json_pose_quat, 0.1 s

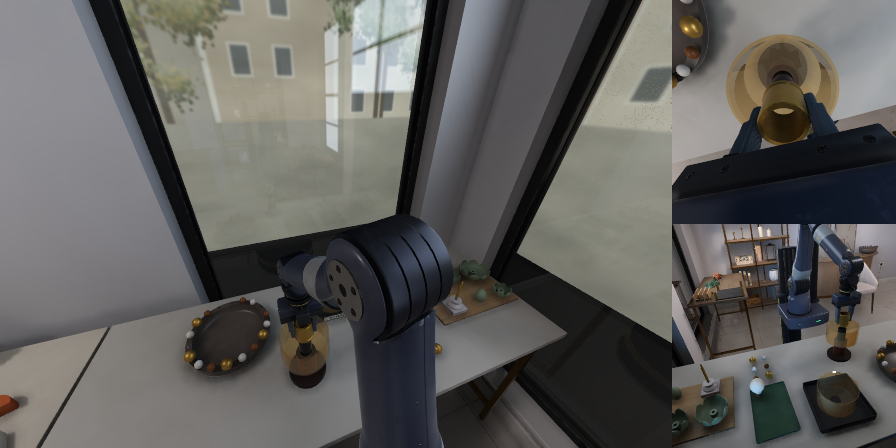R 436 79 204, 0 -2 -100, -2 -100 2, 51. Base. Camera 26 124 775, 82 -28 -50, -33 -95 0
{"arm": {"position": [0.436, 0.079, 0.204], "rotation": [0.008, 1.000, -0.010, 0.001], "gripper": 0.051}, "base": [0.000, 0.000, 0.000]}

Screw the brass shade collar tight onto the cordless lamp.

{"arm": {"position": [0.436, 0.078, 0.201], "gripper": 0.045}}
